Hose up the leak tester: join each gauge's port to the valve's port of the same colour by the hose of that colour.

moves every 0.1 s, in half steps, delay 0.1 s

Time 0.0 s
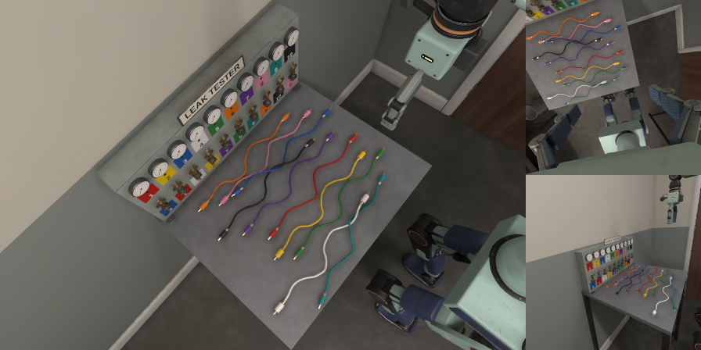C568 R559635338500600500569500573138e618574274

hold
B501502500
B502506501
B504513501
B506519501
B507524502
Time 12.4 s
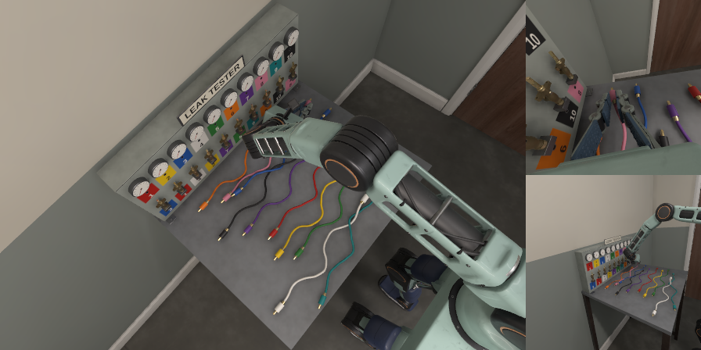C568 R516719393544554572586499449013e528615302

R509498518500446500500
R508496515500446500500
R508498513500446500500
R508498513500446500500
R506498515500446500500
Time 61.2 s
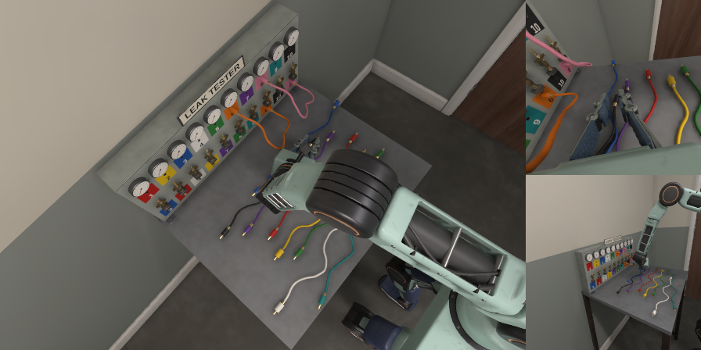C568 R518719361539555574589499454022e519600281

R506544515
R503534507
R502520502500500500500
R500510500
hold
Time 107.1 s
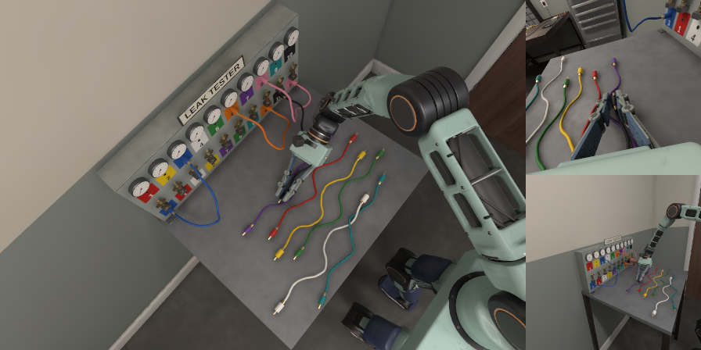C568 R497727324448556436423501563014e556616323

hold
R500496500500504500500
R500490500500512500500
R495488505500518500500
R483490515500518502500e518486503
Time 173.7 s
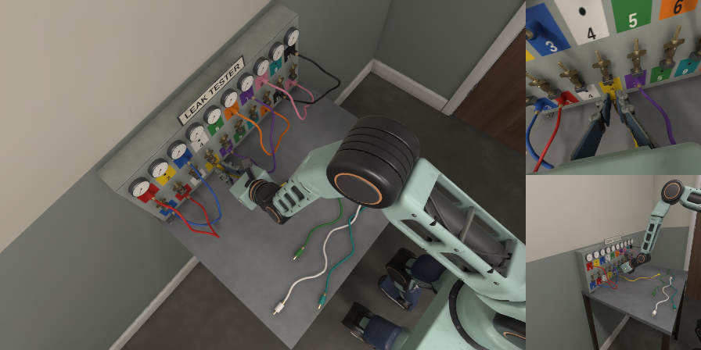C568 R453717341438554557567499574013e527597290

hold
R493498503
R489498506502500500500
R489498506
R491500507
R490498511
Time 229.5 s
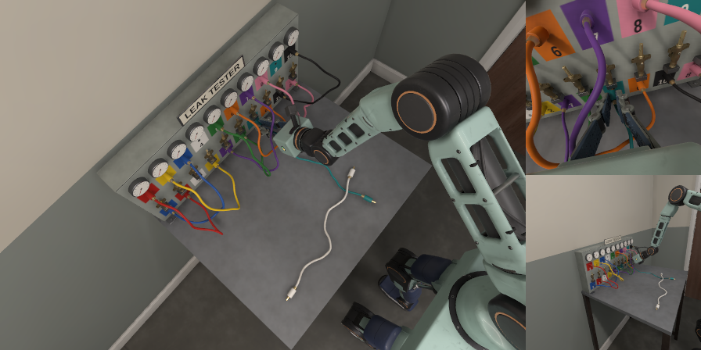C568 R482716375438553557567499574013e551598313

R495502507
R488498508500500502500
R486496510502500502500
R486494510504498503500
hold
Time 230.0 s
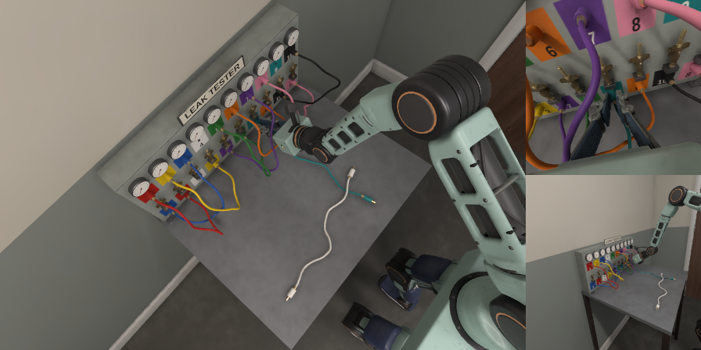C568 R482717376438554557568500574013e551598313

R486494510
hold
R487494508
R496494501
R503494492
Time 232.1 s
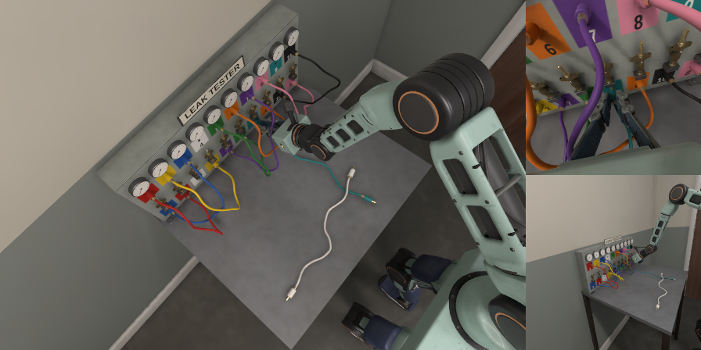C568 R482717376441560554567499574013e551596312

R488498508500500500500
R486496510502500502500
R488494508
hold
hold
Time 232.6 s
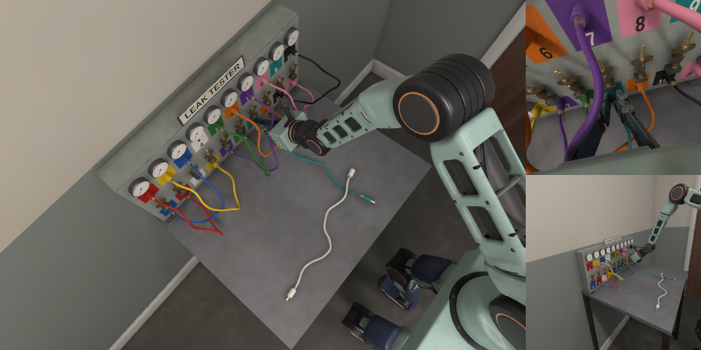C568 R481717377442562553567499574013e551596312

R484494511503500505500
R479492519505500505500
R472488522505498507500
R467486525507498507500
R465484529509500508500
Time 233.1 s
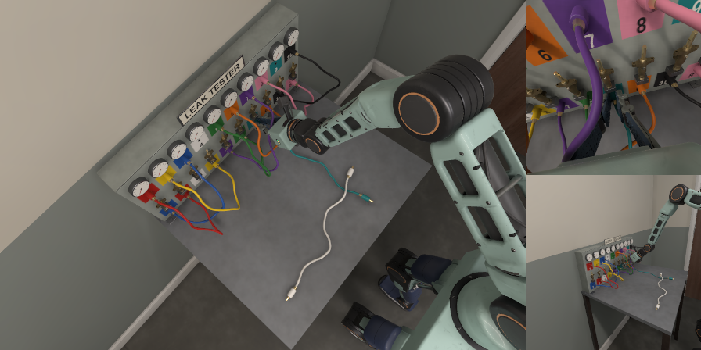C568 R480717378442562553567500574013e551597312

R467482525509500508500
R467482527509500510500
R469484525
R479488517505498507500
R490494509503498505500
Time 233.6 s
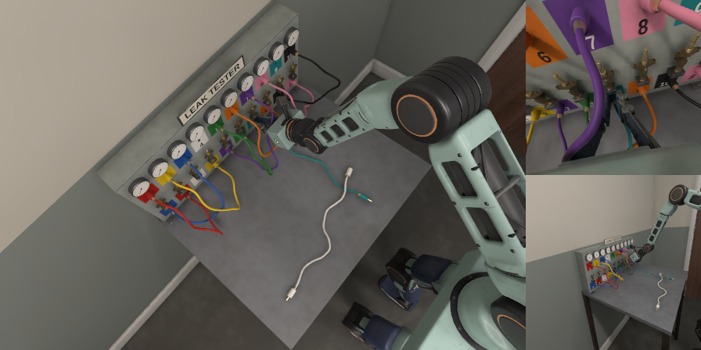C568 R479717379442561554567499574013e550597312

R498498502502500502500
R503500496500500500500
R505500497
hold
hold
R500498500
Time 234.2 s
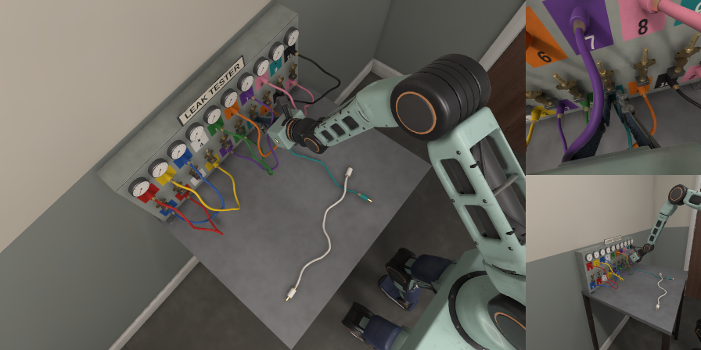C568 R479717379442561553567499574013e551597312

hold
hold
hold
R502498498500500500515
hold
hold
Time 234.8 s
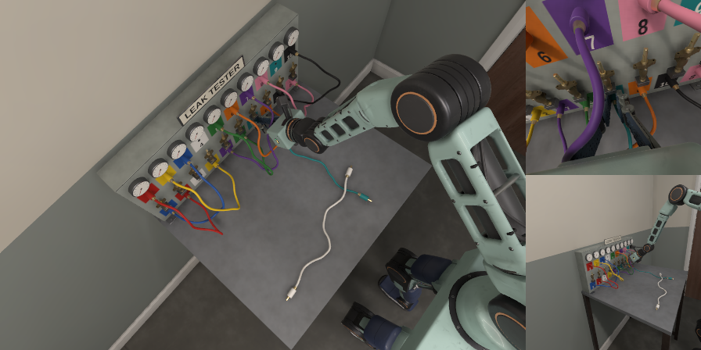C568 R479717379442561553567499574015e551597312

hold
R505500497
R514494488
R524480480
R530460477
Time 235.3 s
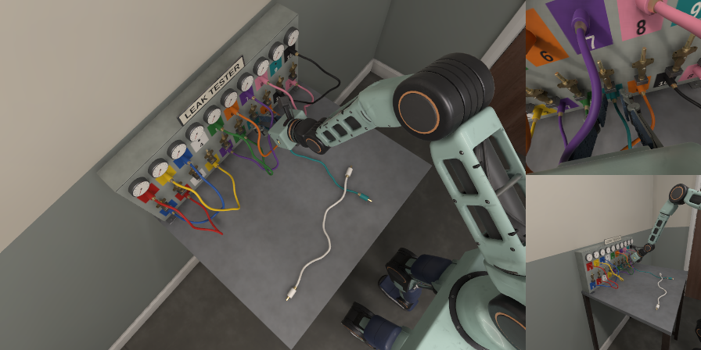C568 R481716377442561553567499574029e552595312

R532444479
R532438481
R532440481
R538444480
R543454475
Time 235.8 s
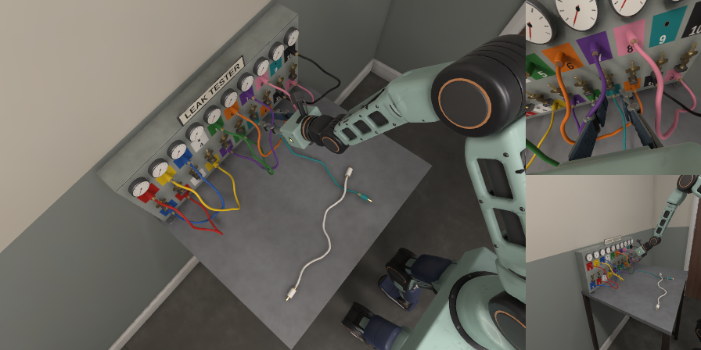C568 R489702372442561553567499574029e559582305

R548470468
R551482462
R554488456
R552494454502496502500
R551502450505492505500
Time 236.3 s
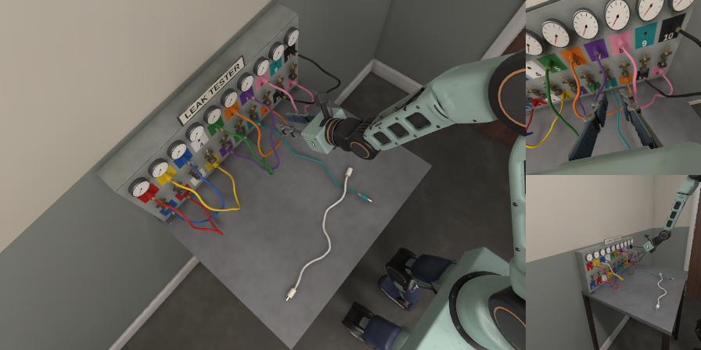C568 R503694362441561553567500574029e568571298

R546510441509484510500
R535518423511472516500
R520524404514460523500
R502524389514454525500
R490526381510450524500
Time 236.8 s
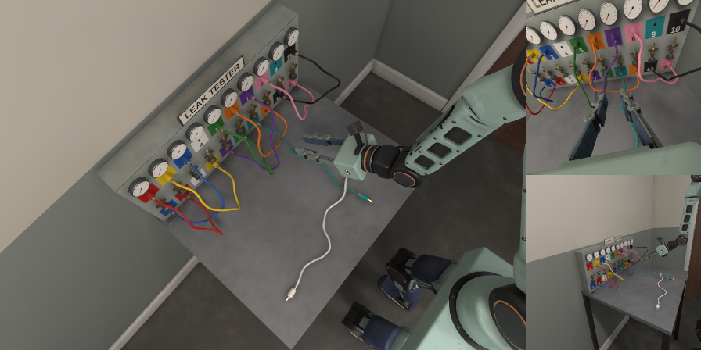C568 R513697343425549545551499586029e577576306

R484528376505448519500
R483528373502448512500
R483530373501448506500
R485532372500448500500
R489532374501448494500
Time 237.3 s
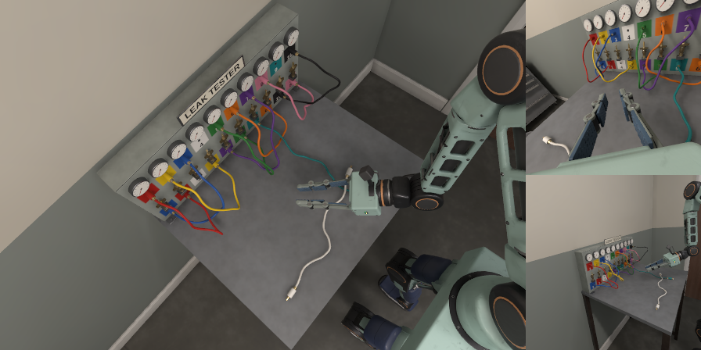C568 R510703310406535508508500600029e578593320

R491532373502448488500
R495534371503450480500
R499530374506452477500
R506520381510456475500
R509516400510466479500
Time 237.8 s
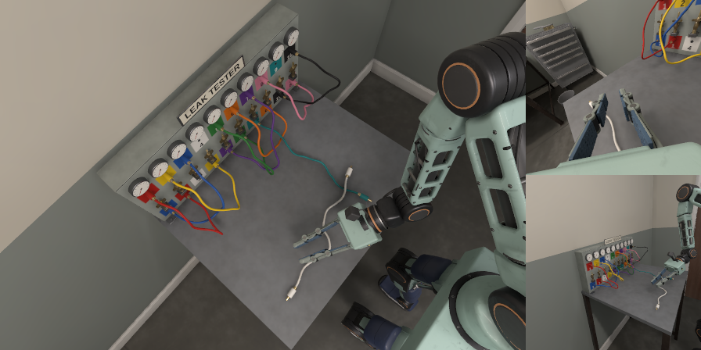C568 R508712276417546468463500593029e565593317

R500524437506480487500
R494526473
R495516493
hold
hold
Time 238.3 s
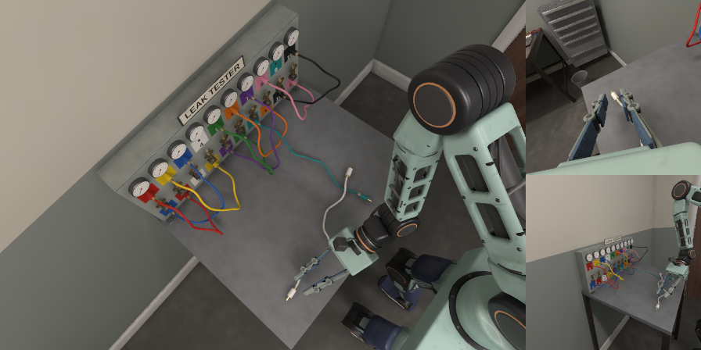C568 R508717261429556457448500586029e555593312

hold
hold
R494502499500490500500
R487504496500478500500
R477512492500464500500
R471522489500456500500
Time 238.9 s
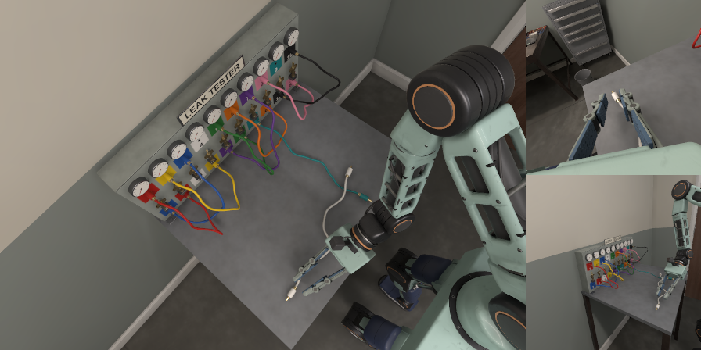C568 R507717261432555452442500581029e554592311

R473536491500464498500
R481548493500476498500
R491542494500488500500
R496528497
R500514498
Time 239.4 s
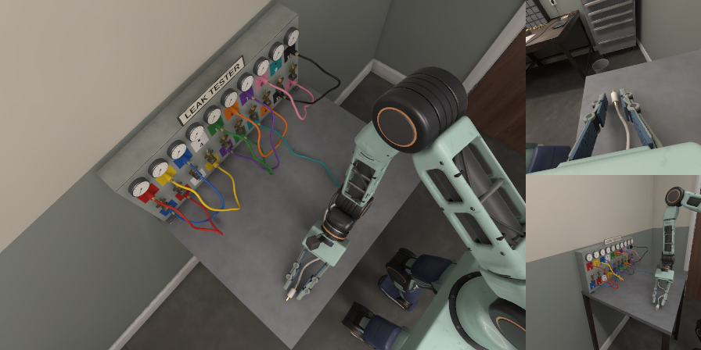C568 R501727258449556435422501562029e544600310

hold
hold
R500500500500500500490
R500500500500500500490
R500500500500500500473
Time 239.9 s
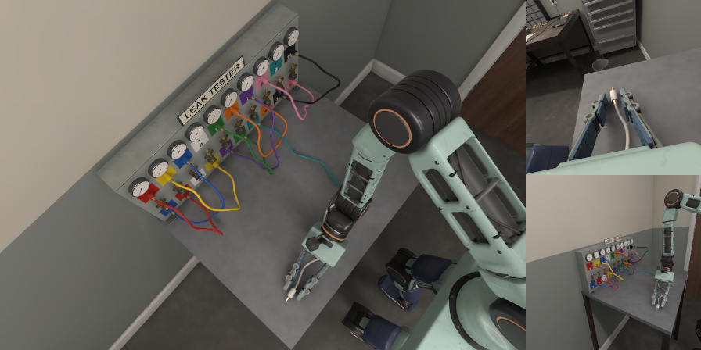C568 R501728258449555435421500562027e544602311

R500500500
hold
hold
hold
hold
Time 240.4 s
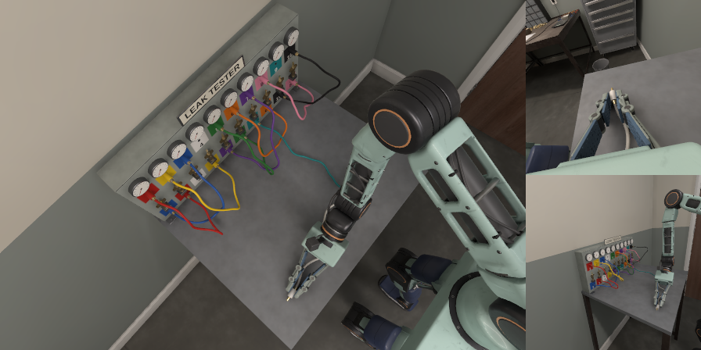C568 R501728258449555434421500562013e544602311

R500488500
R500466500500502500500
R493436505500506500500
R484406511500514500500
R475390518498522500500
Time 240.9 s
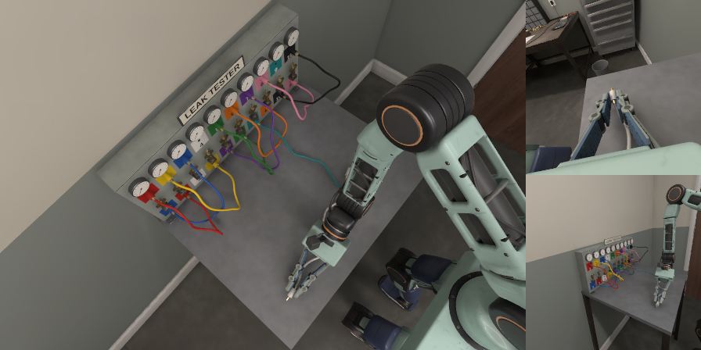C568 R501721259447556436423500564013e546595308

R468386521498528500500
R463386526498532502500
R463386526500534502500
R463386528500534502500
R463388528500534502500
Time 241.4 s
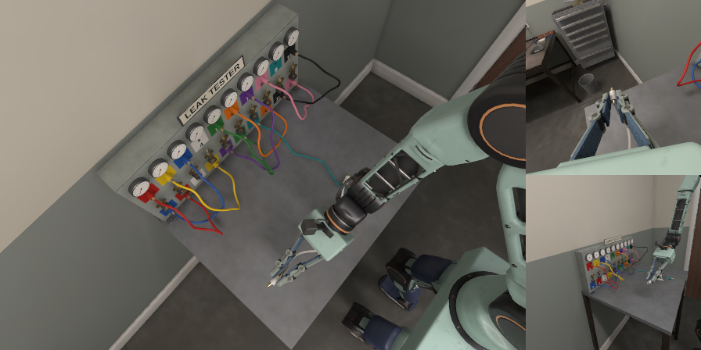C568 R492691265432556452442500582013e560567288

R457398537498538502500
R451416549499544504500
R448452558499548504500
R446496566500552502500
R451530565500552502500
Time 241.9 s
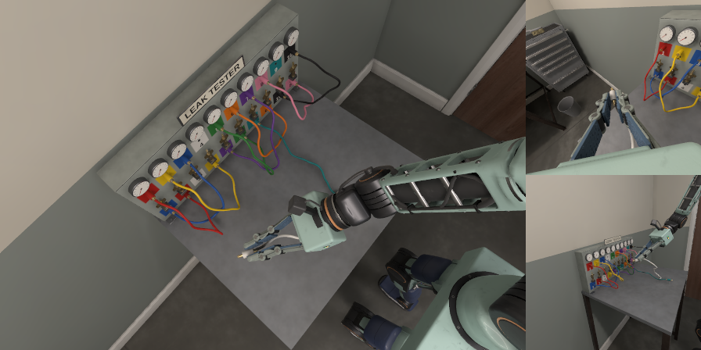C568 R480667276419555480477500597013e574553265

R461550560500552500500
R475558553500552500500
R486562546500554500500
R497566542502554498500
R509566534502554498500
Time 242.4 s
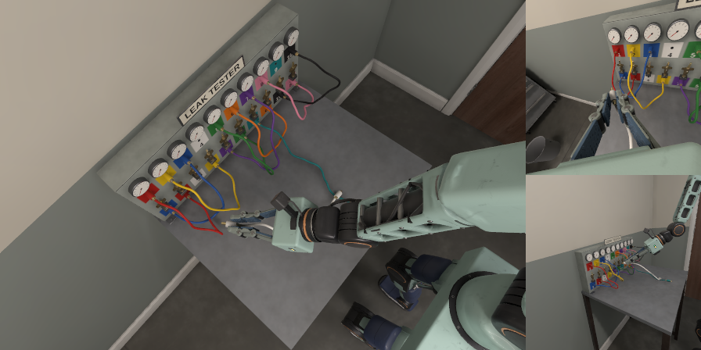C568 R471678292418554520524502597013e558559269

R518562527502554498500
R522558524503550496500
R514548523503540496500
R496530524500524498500
R488514522
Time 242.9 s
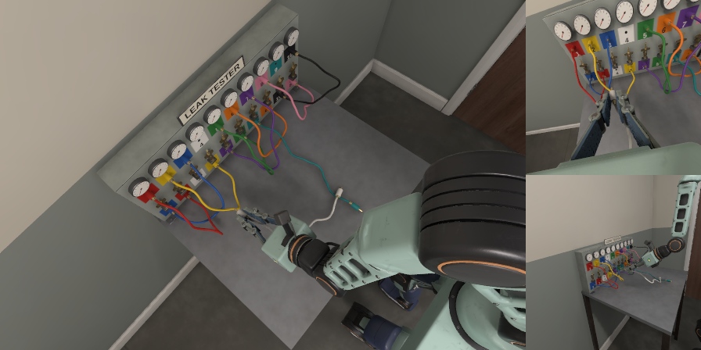C568 R474693299435554554564500577013e538569264

hold
R499502504500500500500
R500500500
hold
R499504506
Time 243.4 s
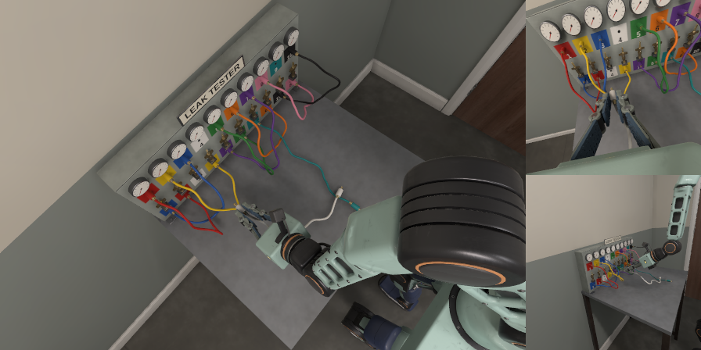C568 R472695302438554557568500574013e536571265

R499514516
R495524532
R490532545502500498500
R485536554
R477534555
